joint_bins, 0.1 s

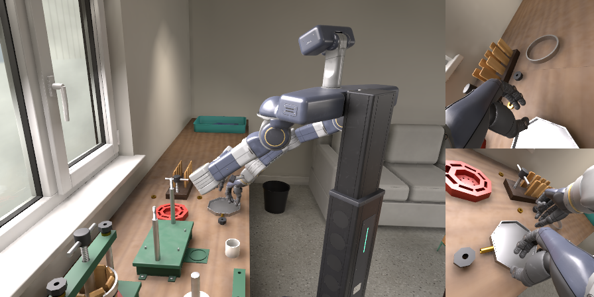R joints -16 60 -98 81 24 -87 105, 373 150 66, 1 0 -100, 100 4 1, 22, tips 15 28 124, 24 66 125, 6 65 126, -10 40 66, -21 39 60. L joints 43 52 -96 91 20 -65 62, 531 130 73, 0 0 -100, -100 -3 0, 22, tips 15 -28 124, 24 -66 125, 6 -65 126, -10 -40 66, -21 -39 59. Torso joints 612. Base. Camera -607 932 735, 77 -56 -31, -59 -81 1

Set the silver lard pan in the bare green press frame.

127 126 127 125 127 131 128 59 128 128 128 128 128 128 128 128 128 128 128 128 128 128 128 129 126 126 126 125 131 129 59 128 128 128 128 128 128 128 128 128 128 128 128 128 128 128 128 128 128 128
